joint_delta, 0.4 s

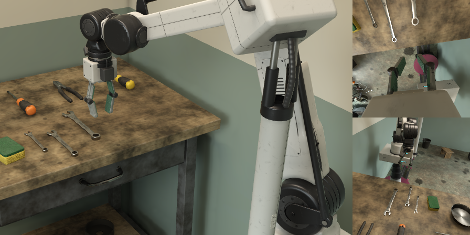R joints -16 19 112 0 90 17, 634 172 141, -1 0 -100, -1 -100 0, 35. Torso joints 248. Camera -639 920 873, 70 -56 -45, -61 -79 4

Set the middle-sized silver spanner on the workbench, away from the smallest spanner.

R482642523501496520499
